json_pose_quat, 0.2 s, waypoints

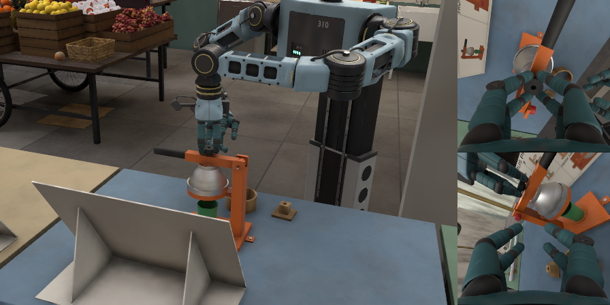R 395 -64 210, 52 81 -26, 25 -43 -87, 32, tips 18 -24 131, 19 24 131, -19 24 131, -19 -24 131. L 516 15 247, -2 0 -100, -64 -77 1, 4, tips 19 11 130, 19 -8 130, -19 -8 129, -19 11 131. Base. Camera 1237 859 719, -63 -67 -40, -74 67 3
{"right": {"position": [0.395, -0.064, 0.210], "rotation": [0.530, -0.792, 0.045, -0.300], "gripper": 0.032, "thumb": [0.018, -0.024, 0.131], "index": [0.019, 0.024, 0.131], "middle": [-0.019, 0.024, 0.131], "ring": [-0.019, -0.024, 0.131]}, "left": {"position": [0.516, 0.015, 0.247], "rotation": [0.004, 0.940, -0.340, -0.010], "gripper": 0.004, "thumb": [0.019, 0.011, 0.130], "index": [0.019, -0.008, 0.130], "middle": [-0.019, -0.008, 0.129], "ring": [-0.019, 0.011, 0.131]}, "base": [0.000, 0.000, 0.000]}

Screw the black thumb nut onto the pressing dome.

{"right": {"position": [0.396, -0.064, 0.210], "rotation": [0.529, -0.793, 0.045, -0.299], "thumb": [0.018, -0.025, 0.130]}, "left": {"position": [0.517, 0.016, 0.245], "rotation": [0.008, 0.787, -0.617, -0.007], "gripper": 0.001, "thumb": [0.019, 0.008, 0.130], "index": [0.019, -0.007, 0.129], "middle": [-0.019, -0.007, 0.130], "ring": [-0.019, 0.007, 0.130]}}
